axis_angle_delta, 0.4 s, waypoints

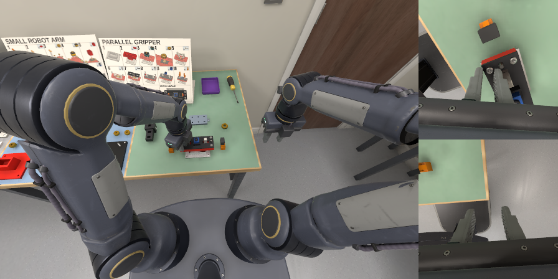R 337 -249 172, 0 0 -100, 0 -100 0, 40. L 383 78 79, 1 0 -100, 89 -47 1, 16. Base. Head -4 58. Camera 40 -6 671, 53 -4 -85, -7 -100 0

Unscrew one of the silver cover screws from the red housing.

right position: 0.0 0.0 0.0
left position: -0.1 0.3 0.0; rotation: 0.00 0.00 -1.00 36.3
